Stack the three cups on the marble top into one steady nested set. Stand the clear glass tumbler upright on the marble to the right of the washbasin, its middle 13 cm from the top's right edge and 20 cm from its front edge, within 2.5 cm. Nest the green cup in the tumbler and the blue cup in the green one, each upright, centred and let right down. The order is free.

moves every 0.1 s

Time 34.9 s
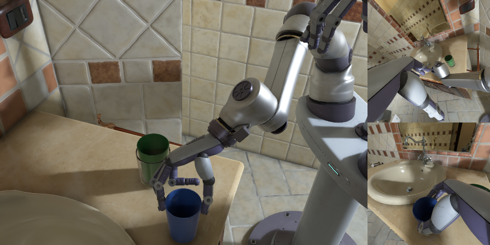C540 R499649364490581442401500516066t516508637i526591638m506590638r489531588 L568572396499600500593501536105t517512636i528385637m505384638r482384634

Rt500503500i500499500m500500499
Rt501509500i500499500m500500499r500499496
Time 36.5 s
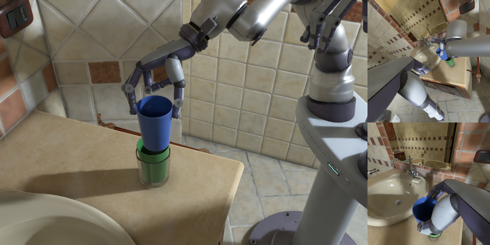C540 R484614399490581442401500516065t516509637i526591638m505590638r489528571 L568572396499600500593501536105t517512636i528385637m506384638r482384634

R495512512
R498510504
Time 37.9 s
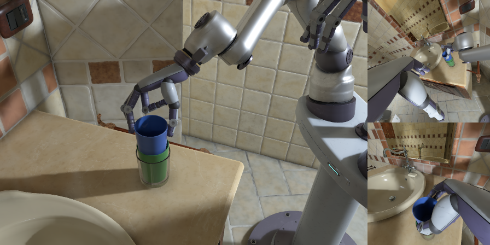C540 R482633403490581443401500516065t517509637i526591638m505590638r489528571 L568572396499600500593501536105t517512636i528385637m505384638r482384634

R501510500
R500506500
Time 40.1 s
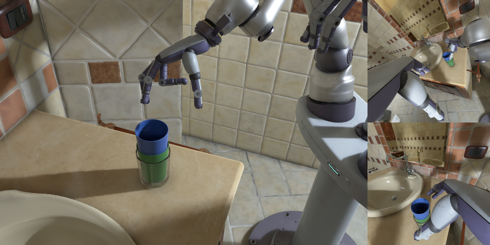C540 R496618413490581442401500516100t517493637i528609638m505610638r489531588 L568572396499600500593501536105t517512636i528385637m506384638r482384634

R517487513
R509493506
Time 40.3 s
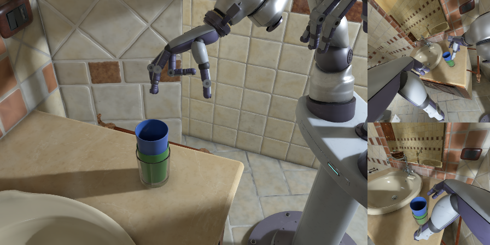C540 R500615416490581442401500516100t517493637i528609638m505610638r489531588 L568572396499600500593501536105t517512636i528385637m505384638r482384634

hold
hold
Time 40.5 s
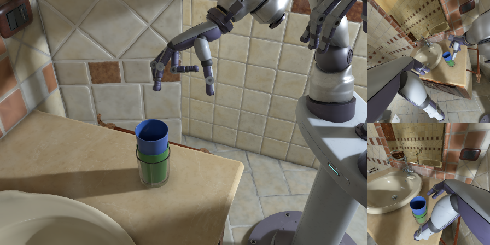C540 R500614416490581442401500516100t517493637i528609638m505610638r489531588 L568572396499600500593501536105t517512636i528385637m506384638r482384634

hold
hold
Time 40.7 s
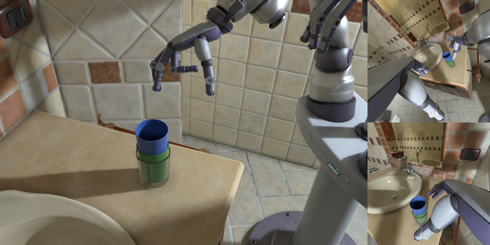C540 R500614416491581442401500516100t517493637i528609638m505610638r489531588 L568572396499600500593501536105t517512636i528385637m505384638r482384634

hold
hold
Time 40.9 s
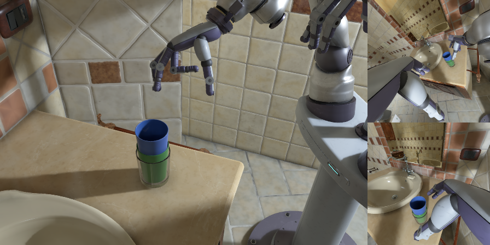C540 R500614416491581442401500516100t517493637i528609638m505610638r489531588 L568572396499600500593501536105t517512636i528385637m506384638r482384634

hold
hold
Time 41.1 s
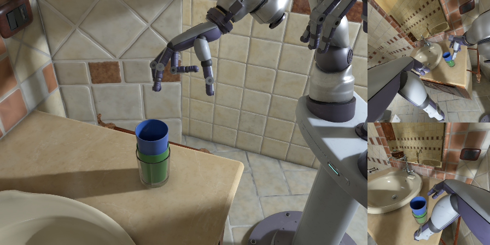C540 R500615416491581442401500516100t517493637i528609638m506610638r489531588 L568572396499600500593501536105t517512636i528385637m506384638r482384634

hold
hold
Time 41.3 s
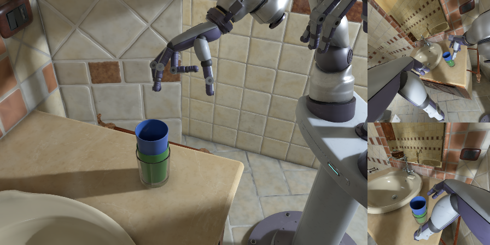C540 R500615416491581442401500516100t517493637i528609638m505610638r489531588 L568572396499600500593501536105t517512636i528385637m505384638r482384634

done
